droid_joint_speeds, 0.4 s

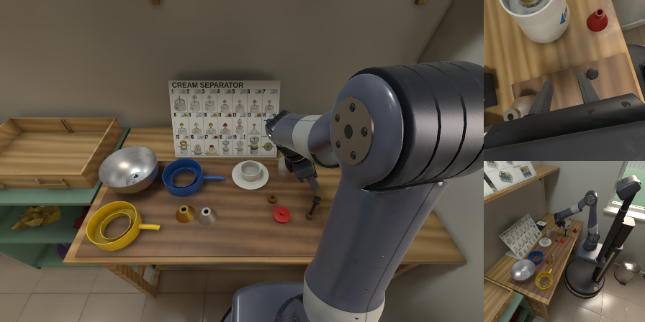R joints -9 22 102 -35 65 -64, 426 -60 153, 0 -52 -85, -100 0 0, 44. Torso joints 436. Base. Head 0 48. Camera 19 154 680, 67 0 -74, 0 -100 0

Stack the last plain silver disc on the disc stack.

[-0.62, 0.17, -0.10, 0.16, 0.24, 0.51, 0.60, 0.000, 0.000, 0.000, 0.000, 0.00, 0.00]
